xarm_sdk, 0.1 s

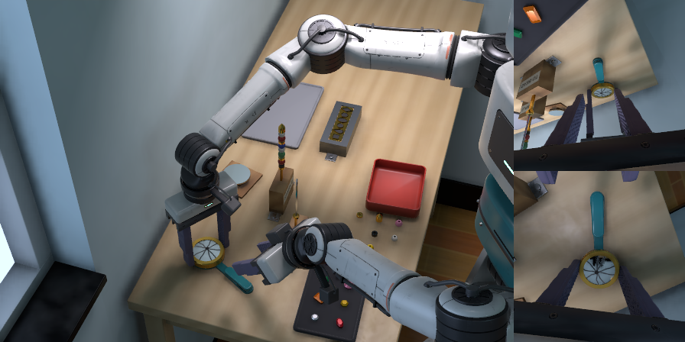R 580 -298 23, 0 0 -100, 95 30 0, 69. L 519 -189 101, 31 -60 -74, 89 46 0, 52. Base. Camera 767 704 1279, -20 -67 -72, -95 30 -2
right.set_servo_cartesian([580.3, -297.6, 23.2, -179.9, 0.3, 107.4])
right.set_gripper_position(456)
left.set_servo_cartesian([518.7, -189.4, 100.7, -179.8, 42.0, 117.6])
left.set_gripper_position(345)
base.move(0.0, 0.0, 0.0)

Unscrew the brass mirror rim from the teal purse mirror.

right.set_servo_cartesian([580.4, -297.9, 23.2, -179.9, 0.3, 106.4])
right.set_gripper_position(543)
left.set_servo_cartesian([521.0, -192.7, 90.7, -179.7, 42.0, 117.6])
base.move(-0.1, 0.0, 0.0)
